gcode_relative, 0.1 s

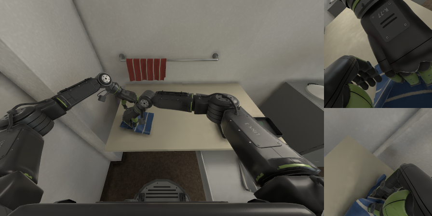R 438 167 826, 2 -1 -100, 0 100 -1, 0, tips 16 37 126, 22 51 126, 4 53 126, -12 48 122, -27 49 109. L 533 181 857, -1 -1 -100, -2 100 -1, 47, tips 15 -16 125, 21 -78 125, 4 -78 125, -12 -78 121, -27 -80 109. Base. Head 0 49. Camera 102 2 1359, 66 0 -75, 0 -100 0

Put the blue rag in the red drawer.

T1 G91 G1 X-0.5 Y-1.4 Z3.7 A0.1 B0.0 C0.0 S0.0
T2 G91 G1 X1.0 Y3.7 Z5.0 A0.0 B0.0 C0.0 S47.8
